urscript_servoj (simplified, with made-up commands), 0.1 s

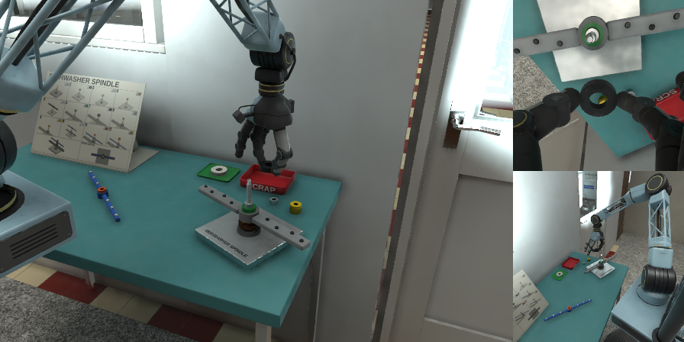R joints 63 41 54 108 -41 54 -57, 634 -244 194, 0 1 -100, 38 93 0, 40, tips 0 -33 176, 30 96 176, 0 30 178, -30 94 176. Torso joints 520. Camera -197 -794 669, 73 52 -45, 58 -81 1
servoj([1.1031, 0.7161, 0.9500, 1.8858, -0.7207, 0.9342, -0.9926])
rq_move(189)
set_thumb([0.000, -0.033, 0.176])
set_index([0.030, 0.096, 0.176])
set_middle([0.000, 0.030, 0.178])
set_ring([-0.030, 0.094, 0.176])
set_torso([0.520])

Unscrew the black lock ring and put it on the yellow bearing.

servoj([1.0456, 0.7325, 0.8907, 1.8450, -0.7043, 0.9214, -0.8453])
rq_move(213)
set_thumb([0.000, -0.020, 0.172])
set_index([0.030, 0.095, 0.176])
set_middle([0.000, 0.011, 0.171])
